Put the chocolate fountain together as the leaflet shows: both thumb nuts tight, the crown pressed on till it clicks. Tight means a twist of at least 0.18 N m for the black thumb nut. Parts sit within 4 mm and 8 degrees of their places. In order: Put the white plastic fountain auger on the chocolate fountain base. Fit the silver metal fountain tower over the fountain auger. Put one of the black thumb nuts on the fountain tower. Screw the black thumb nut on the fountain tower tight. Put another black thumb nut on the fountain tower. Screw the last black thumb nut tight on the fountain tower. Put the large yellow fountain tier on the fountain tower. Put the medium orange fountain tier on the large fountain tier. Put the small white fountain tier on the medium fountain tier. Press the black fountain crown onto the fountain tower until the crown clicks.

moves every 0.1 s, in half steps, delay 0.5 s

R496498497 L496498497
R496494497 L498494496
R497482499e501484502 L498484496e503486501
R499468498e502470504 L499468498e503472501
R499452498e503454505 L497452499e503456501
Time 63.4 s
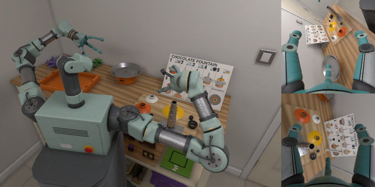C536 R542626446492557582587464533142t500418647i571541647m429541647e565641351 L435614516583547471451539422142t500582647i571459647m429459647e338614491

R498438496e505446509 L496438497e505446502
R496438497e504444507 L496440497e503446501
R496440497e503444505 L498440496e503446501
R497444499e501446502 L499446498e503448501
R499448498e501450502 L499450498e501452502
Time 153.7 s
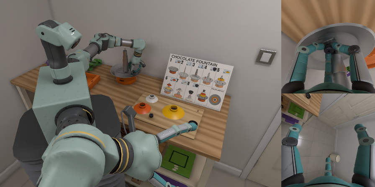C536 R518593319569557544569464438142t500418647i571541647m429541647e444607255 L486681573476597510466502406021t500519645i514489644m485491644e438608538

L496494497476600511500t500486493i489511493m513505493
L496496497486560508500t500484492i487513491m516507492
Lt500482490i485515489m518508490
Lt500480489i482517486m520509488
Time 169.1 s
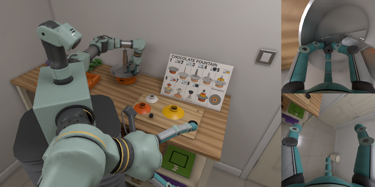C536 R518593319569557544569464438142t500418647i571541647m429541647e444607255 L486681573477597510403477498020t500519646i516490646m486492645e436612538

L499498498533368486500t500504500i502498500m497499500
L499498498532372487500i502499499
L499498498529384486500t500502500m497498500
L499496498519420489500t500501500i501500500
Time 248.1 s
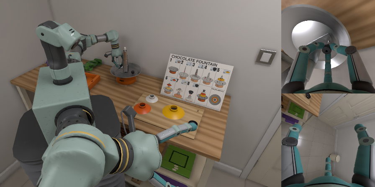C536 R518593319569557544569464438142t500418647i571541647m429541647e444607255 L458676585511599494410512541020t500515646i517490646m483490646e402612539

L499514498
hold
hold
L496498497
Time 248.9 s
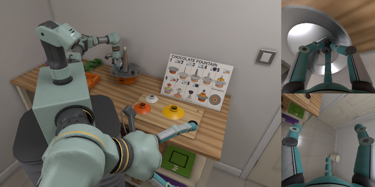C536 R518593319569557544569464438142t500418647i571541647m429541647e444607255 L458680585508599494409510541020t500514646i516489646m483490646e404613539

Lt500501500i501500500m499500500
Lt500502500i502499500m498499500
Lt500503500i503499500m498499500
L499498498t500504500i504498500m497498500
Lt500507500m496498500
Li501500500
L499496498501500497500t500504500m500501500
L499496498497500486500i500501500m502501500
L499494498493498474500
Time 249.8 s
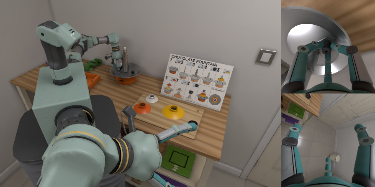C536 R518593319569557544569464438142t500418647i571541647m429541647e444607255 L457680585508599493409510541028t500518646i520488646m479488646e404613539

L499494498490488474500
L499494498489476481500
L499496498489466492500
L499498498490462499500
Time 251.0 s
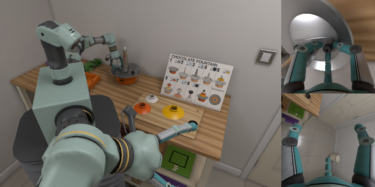C536 R518593319569557544569464438142t500418647i571541647m429541647e444607255 L458680585524596489403525504033t500524646i521488646m479488646e399612538

hold
L499498498
hold
Lt500497500i496501500m503502500
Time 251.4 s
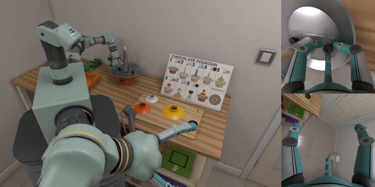C536 R518593319569557544569464438142t500418647i571541647m429541647e444607255 L458680585524596489404522480033t500524646i521488646m479488646e399612538

L499496498502506499500t500496500
L499496498506520499500i496502500m504502500
L499496498515558494500t500496500i496502500m504502500
L499498498525596488500t500498500i498501500m504502500
L497498499531624485500t500497499i496503498m503502498
L497498499533632484500t500490495i487508492m512507493
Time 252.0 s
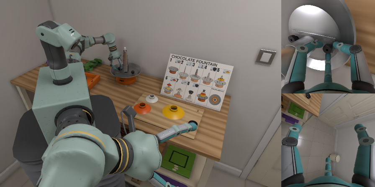C536 R518593319569557544569464438142t500418647i571541647m429541647e444607255 L458680585524596489405521479030t500522646i520489646m480488646e399612538

L497496499533628484500t500483491i479514486m521512487
L499496498529616486500t500483491i478514486m522512486
L499494498520580491500t500482491i478515486m524513485
Lt500482490i478515485m525513483
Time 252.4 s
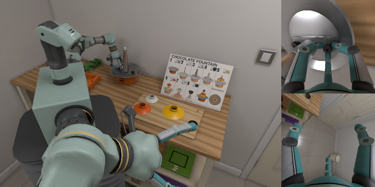C536 R518593319569557544569464438142t500418647i571541647m429541647e444607255 L458680585524596489405525516024t500520647i517489647m483490647e399613538

hold
hold
L497494499501500497500i479515486
Lm526512483
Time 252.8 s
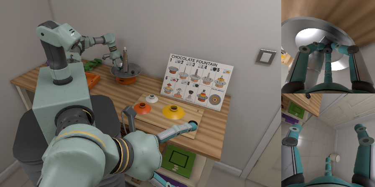C536 R518593319569557544569464438142t500418647i571541647m429541647e444607255 L458680585524597489444523579020t500518645i515490645m484492646e399613538

hold
hold
L497494499500492500500t500486493i483512490m520510488
L497494499496478502500t500495498i494504497m507504497
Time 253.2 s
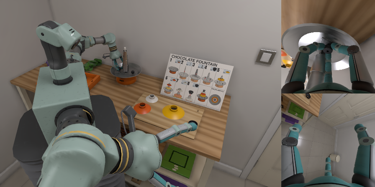C536 R518593319569557544569464438142t500418647i571541647m429541647e444607255 L458680585523597489453521585020t500518645i514490645m484492646e399613538

L497494499487442505500t500501500i501500500m499500500
L497494499476404511500t500502500i501499500m498499500
L499496498469376515500t500503500i502498500m497499500
L499498498467368516500
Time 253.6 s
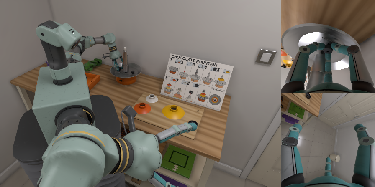C536 R518593319569557544569464438142t500418647i571541647m429541647e444607255 L458680585524596489453522585020t500517645i515490645m484491646e399613538

L499498498469372515500
L499498498473384513500
L499496498480420509500
Lm500500499
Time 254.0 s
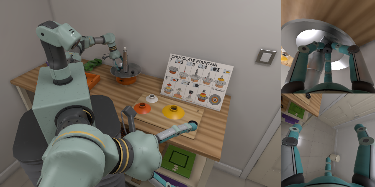C536 R518593319569557544569464438142t500418647i571541647m429541647e444607255 L458680585524597489424525560025t500520645i518490646m482490647e399613538

hold
hold
hold
L499498498502508499500t500498501i503499501m503501501
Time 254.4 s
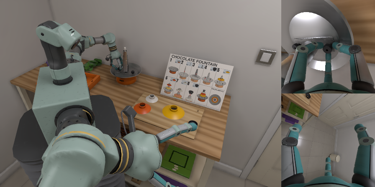C536 R518593319569557544569464438142t500418647i571541647m429541647e444607255 L458680585524597490403522489028t500521645i518488645m480490647e399613538

L499498498505520497500
L499498498514558492500t500497501
L499496498525596488500t500501500i500500501m501500500
L499496498531624485500t500494497i492505497m508504496
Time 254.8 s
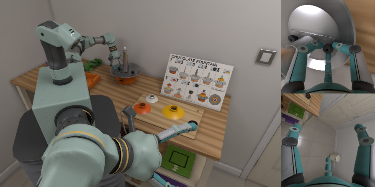C536 R518593319569557544569464438142t500418647i571541647m429541647e444607255 L458680585524597489405521478028t500521645i519489645m481490646e399613538

L499496498533632484500t500486492i481511490m518510489
L499496498533628484500t500479489i474515483m526515482
L498496496529616486500i477514485
L498494496520580491500i478514486m526513483
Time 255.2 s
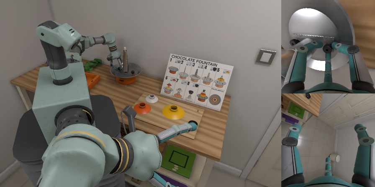C536 R518593319569557544569464438142t500418647i571541647m429541647e444607255 L458680585524596489403525507027t500520647i521488646m483490647e399613538

Lt500488494i486510492m520509488
Lt500488495i488509494m520508489
L499494498502502499500
Lt500486493i485511491m523509486
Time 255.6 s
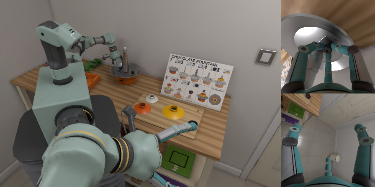C536 R518593319569557544569464438142t500418647i571541647m429541647e444607255 L458680585524596489438524575020t500517645i516490644m484493645e399613538

Lt500488494i488509493m519508489
L498496496499492498500t500496498i495503498m506503497
L498496496496478500500t500501500i500499500m499500500
L496496497487442505500t500502500i502499500m498499500
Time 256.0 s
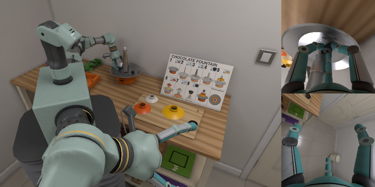C536 R518593319569557544569464438142t500418647i571541647m429541647e444607255 L458680585523597489453521585020t500517645i515490644m483493646e399613538

L499496498476404511500t500503500i502498500m498499500
L499496498469378515500
L499496498467368516500i501499500
L499496498469372515500t500501500m498499500
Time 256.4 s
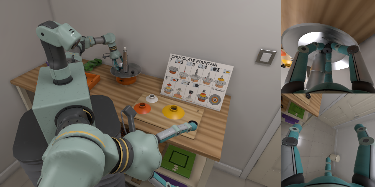C536 R518593319569557544569464438142t500418647i571541647m429541647e444607255 L458680585524597489449522583022t500518645i516489644m482492646e399613538

L497498499473384513500t500502501i501500501m498498500
L497498499480420509500t500502501i501500501m498498500
Lt500503500i502500501m499498500
Lt500502500i502500501
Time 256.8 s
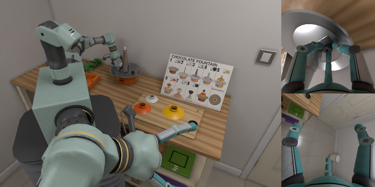C536 R518593319569557544569464438142t500418647i571541647m429541647e444607255 L458680585524597489409526534027t500521645i518488644m481491646e399613538

L499496498500498500500
Lm500499500
Li501499501
Lt500497500i498501501m503501500
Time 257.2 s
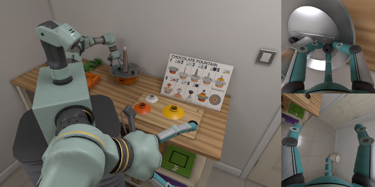C536 R518593319569557544569464438142t500418647i571541647m429541647e444607255 L458680585524597489404521479031t500523646i520488645m479489646e399613538

L501496497502508499500i497501500m504502500
L499498498505520497500t500496500i496502500
L499498498514558492500t500496501i495502500m504502500
L496498497524596489500i496502500m504502500
L496496497531624485500t500498499i496502498m503502499
L499496498533632484500t500491495i489508493m511506494
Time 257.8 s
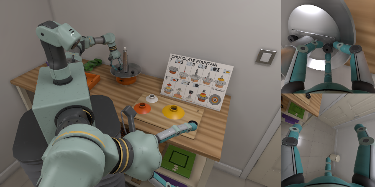C536 R518593319569557544569464438142t500418647i571541647m429541647e444607255 L458680585524597489405521479029t500522646i520489647m480489646e399613538

L499498498533628484500t500486493i483513489m519510489
L499496498529616486500t500486493i483513489m520511488
L497496499522580490500t500485492i481514488m521511486
Lt500489495i487510493m515508491
